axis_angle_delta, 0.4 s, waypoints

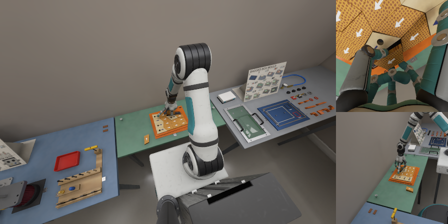R 529 -23 53, 5 -1 -100, 99 -15 6, 35, tips 0 -27 147, 112 -37 129, 14 20 147, -15 20 146, 20 7 93. Base. Camera 11 165 867, 53 -17 -83, -30 -95 0

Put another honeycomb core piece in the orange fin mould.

position: 0.0 0.0 -0.4; rotation: -0.78 -0.41 0.47 0.3; gripper: 2.0; thumb: 0.0 0.7 -0.2; index: -0.1 0.1 0.0; middle: -0.2 -0.6 -0.1; ring: 0.1 -0.6 -0.2; little: 0.0 0.0 0.0
base: 0.0 0.0 0.0
